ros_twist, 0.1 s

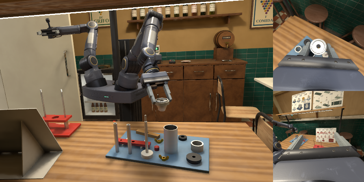R 271 -353 560, 70 71 -7, 71 -71 -3, 110. L 472 629 250, 46 56 -69, 77 -64 0, 57. Base. Camera 1171 990 491, -80 -55 -25, -55 83 -5

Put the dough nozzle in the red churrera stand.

right_twist: {linear: {x: 0.001, y: -0.004, z: -0.001}, angular: {x: 0.00, y: 0.00, z: 0.00}}
right_gripper: {position: 0.110}
left_twist: {linear: {x: 0.093, y: -0.203, z: 0.095}, angular: {x: -0.02, y: 0.03, z: -0.24}}
left_gripper: {position: 0.048}
cmd_vel: {linear: {x: 0.000, y: 0.000}, angular: {z: 0.00}}
